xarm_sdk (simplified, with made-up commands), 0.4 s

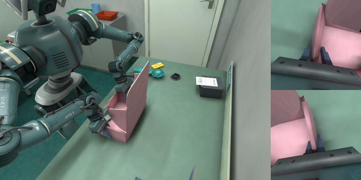R 377 -148 28, 36 1 -93, 4 -100 1, 9. L 361 100 36, 35 -5 -94, -1 -100 5, 33. Base. Camera 700 -461 676, -35 66 -66, 90 42 -6
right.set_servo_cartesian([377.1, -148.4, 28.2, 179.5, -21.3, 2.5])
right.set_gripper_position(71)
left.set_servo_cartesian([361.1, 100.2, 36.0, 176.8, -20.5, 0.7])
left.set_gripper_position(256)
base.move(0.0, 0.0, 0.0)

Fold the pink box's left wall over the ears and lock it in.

right.set_servo_cartesian([374.0, -148.2, 19.5, 179.7, -20.8, 2.9])
right.set_gripper_position(38)
left.set_servo_cartesian([360.2, 111.1, 37.1, 180.3, -19.8, 0.7])
left.set_gripper_position(95)
base.move(-0.2, 0.0, 0.0)
